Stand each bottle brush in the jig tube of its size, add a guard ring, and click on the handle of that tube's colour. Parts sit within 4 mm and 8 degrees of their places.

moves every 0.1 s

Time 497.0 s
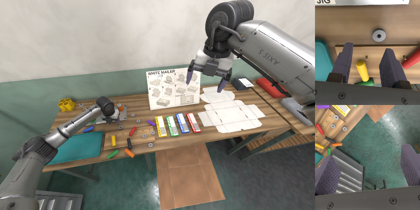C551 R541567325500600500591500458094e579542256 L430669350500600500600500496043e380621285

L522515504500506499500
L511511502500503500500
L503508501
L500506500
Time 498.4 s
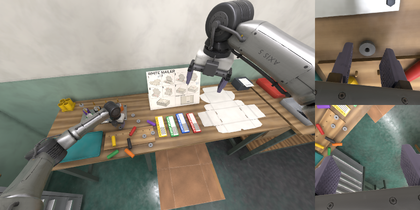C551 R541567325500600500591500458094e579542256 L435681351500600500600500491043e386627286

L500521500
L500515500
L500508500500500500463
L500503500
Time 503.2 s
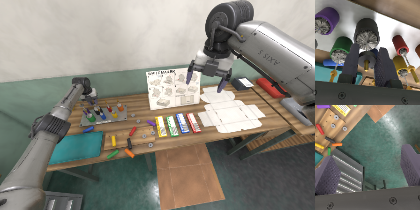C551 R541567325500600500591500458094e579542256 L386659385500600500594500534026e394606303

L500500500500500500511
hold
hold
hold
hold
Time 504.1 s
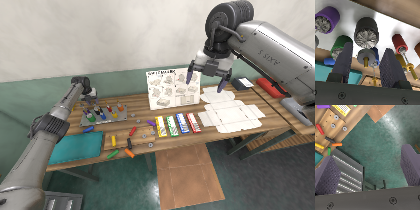C551 R541567325500600500591500458094e579542256 L386657385500600500594500534043e393605303

L499475500
L501474500
L503482500
L510488499
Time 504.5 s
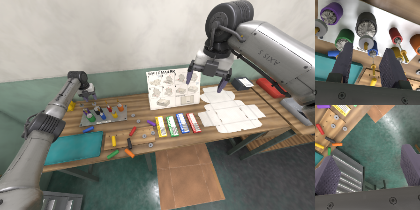C551 R541567325500600500591500458094e579542256 L386647384499600500594500534043e391603303

L523489497500502500500
L536488496500503500500
L546487495500503499500
L552490494500504499500
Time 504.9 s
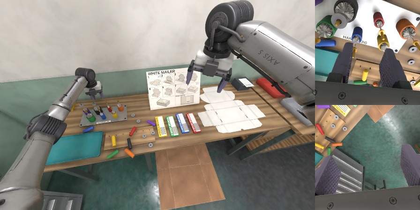C551 R541567325500600500591500458094e579542256 L401642383500600501595500531043e391605302

L553496494500504500500
L553506494499504500500
L553515494499504500500
L553524493500504500500
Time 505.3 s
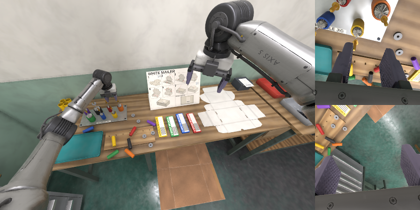C551 R541567325500600500591500458094e579542256 L427645380499600500597500524043e398610304

L553532493500504499500
L551539494500504499500
L548541495500504500500
L538536496
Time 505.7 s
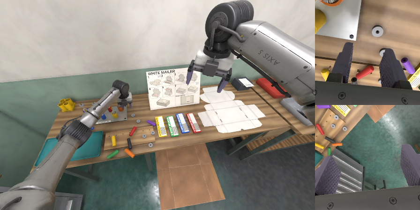C551 R541567325500600500591500458094e579542256 L449662377500600500598500518043e411619304

L524527497500501500500
L510520499
L503519500
L500517500
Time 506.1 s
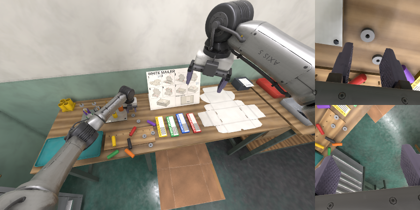C551 R541567325500600500591500458094e579542256 L453671377500600500598500518043e417622304

L500511500
L500506500
hold
hold
hold
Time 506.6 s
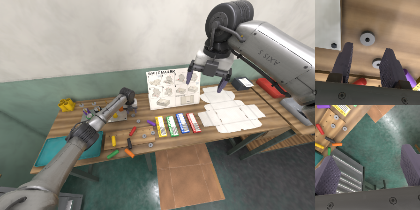C551 R541567325500600500591500458094e579542256 L453674377500600500598500518043e418623303

L500502500
L499506500
L499513500500501500500
L500519500
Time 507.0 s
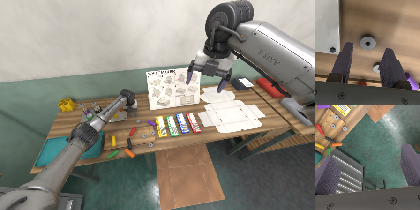C551 R541567325500600500591500458094e579542256 L453678377500600500599500517043e418624303

L500522500
L500521500
L500515500
L500508500500500500463
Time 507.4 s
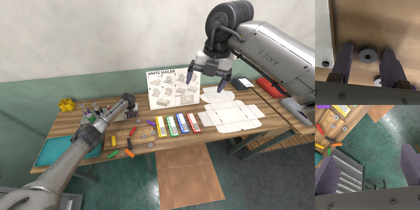C551 R541567325500600500591500458094e579542256 L453686377500600500599500517043e422625303

hold
L500501500
hold
L500500500
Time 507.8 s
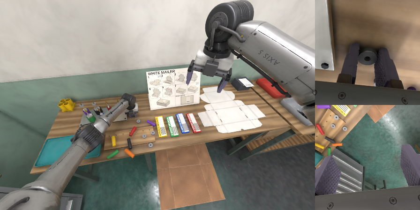C551 R541567325500600500591500458094e579542256 L453687377500600500599500517027e422626303

hold
L500500500500500500490
L500500500500500500490
L500499500500500500490
L500495500
L499488500
L497475501
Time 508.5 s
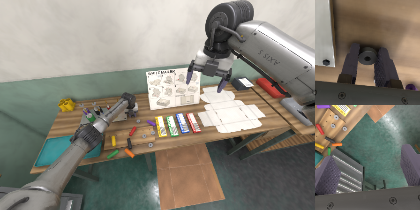C551 R541567325500600500591500458094e579542256 L453684377500600500599500517027e421625303

L493462502
L481453505
L467449507
L456451509
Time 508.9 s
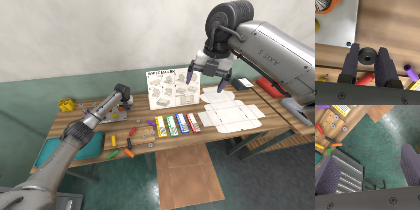C551 R541567325500600500591500458094e579542256 L447668378500600500599500517027e411619304

L451456511
L449464511
L449473511
L450483511
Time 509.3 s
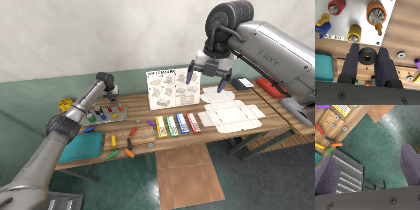C551 R541567325500600500591500458094e579542256 L423648383500600500599500517027e401610305

L454491510
L467502507
L480510504
L492511502
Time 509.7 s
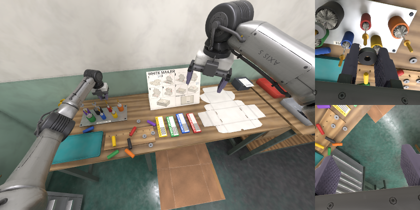C551 R541567325500600500591500458094e579542256 L407648386500600500599500517027e398606305

L499508501
hold
hold
hold
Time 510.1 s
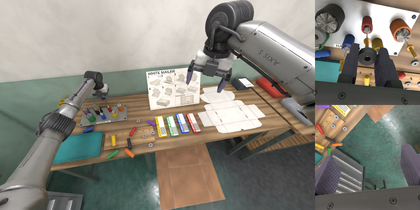C551 R541567325500600500591500458094e579542256 L407650387500600500599500517027e398606306

L499503499
L499506499
L500508499
L501508500
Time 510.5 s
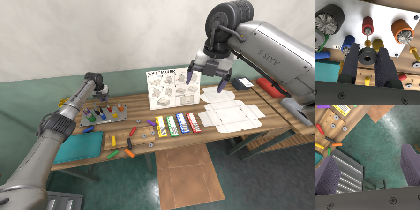C551 R541567325500600500591500458094e579542256 L407653386500600500599500517027e399607305

L500509501
L500510500
L500510500
L500509500
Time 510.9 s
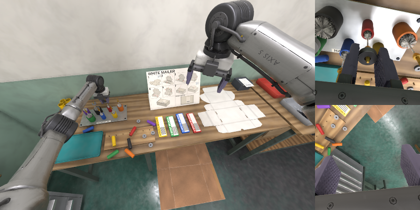C551 R541567325500600500591500458094e579542256 L407657387500600500599500517027e400608305

L500507500
L500505500
hold
hold
hold
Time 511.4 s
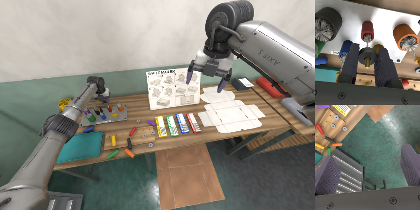C551 R541567325500600500591500458094e579542256 L407659387500600500599500517027e400609305

L500500500500500499510
hold
hold
hold
